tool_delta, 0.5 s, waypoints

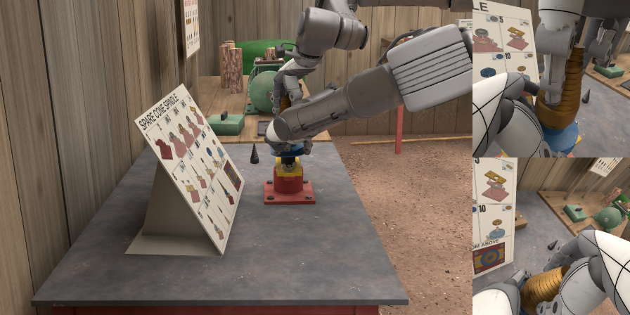R 113 276 1251, 0 100 -1, -36 1 93, 40, tips 14 23 134, 26 78 135, 8 79 135, -11 47 61. L 121 352 1247, 25 70 67, 91 5 -40, 43, tips 12 -13 133, 27 -95 135, 7 -49 67, -11 -47 60. Base. Camera 474, -1 29 96, 100 3 0

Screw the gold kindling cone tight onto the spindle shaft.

R499499499499500517485t499527492i497485496m499484495r500500500 L499498499500500499485t493451484i495557482m500500500r500500500 B500500500
